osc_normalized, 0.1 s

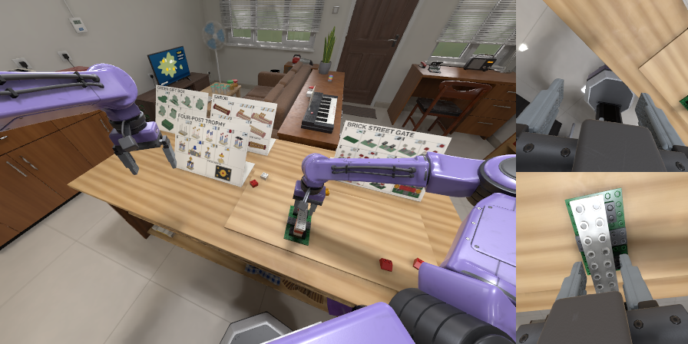R 433 -274 124, -1 0 -100, -53 -85 0, 45. L 560 177 335, 0 0 -100, 0 -100 0, 94. Base. Camera 129 -21 671, 69 -18 -70, -25 -97 0

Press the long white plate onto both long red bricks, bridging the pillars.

[0.000, -0.001, 0.037, 0.000, 0.000, 0.000, 0.04, 0.000, 0.000, 0.000, 0.000, 0.000, 0.000, -1.00, 0.000, 0.000, 0.000]
